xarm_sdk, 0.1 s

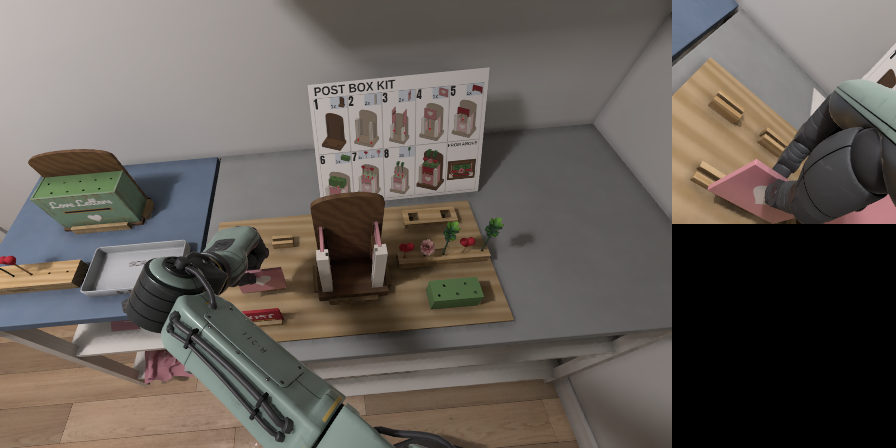R 622 246 928, 2 -17 -98, 95 -29 7, 0, tips 20 47 149, 23 67 150, 8 53 76, -13 51 68. Base. Camera 283 143 1506, 56 -12 -82, -28 -96 -5
arm.set_servo_cartesian([622.3, 246.3, 928.1, 176.1, 9.3, 72.4])
arm.set_gripper_position(0)
arm.move_thumb(19.6, 47.3, 148.6)
arm.move_index(22.5, 67.2, 150.2)
arm.move_middle(8.0, 53.3, 76.0)
arm.move_ring(-13.4, 50.6, 68.3)
base.move(0.0, 0.0, 0.0)

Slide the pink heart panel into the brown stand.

arm.set_servo_cartesian([586.2, 227.6, 952.4, 176.2, 9.6, 72.4])
arm.move_thumb(20.5, 56.9, 145.6)
arm.move_index(23.8, 57.6, 147.0)
arm.move_middle(8.0, 53.5, 75.5)
arm.move_ring(-13.4, 51.0, 68.0)
